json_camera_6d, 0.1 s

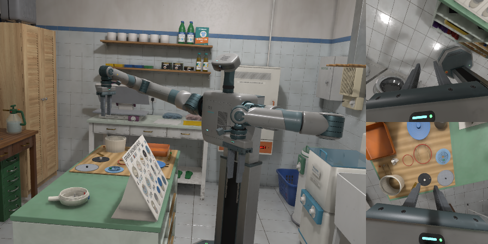R -476 -51 1929, -5 98 17, -42 14 -90, 44. L 210 225 1268, -5 98 18, -52 -18 83, 44. Base. Camera 640, 5 -98 -18
{"right": {"position": [-0.476, -0.051, 1.929], "rotation": [0.904, 0.118, -0.411, -0.424, 0.136, -0.895], "gripper": 0.044}, "left": {"position": [0.210, 0.225, 1.268], "rotation": [-0.850, 0.052, -0.523, -0.524, -0.180, 0.833], "gripper": 0.044}, "base": [0.000, 0.000, 0.000]}

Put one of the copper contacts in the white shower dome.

{"right": {"position": [-0.496, -0.045, 1.997], "rotation": [0.790, 0.151, -0.594, -0.610, 0.113, -0.784], "gripper": 0.044}, "left": {"position": [0.209, 0.225, 1.268], "rotation": [-0.850, 0.053, -0.523, -0.524, -0.180, 0.833], "gripper": 0.044}, "base": [0.000, 0.000, 0.000]}
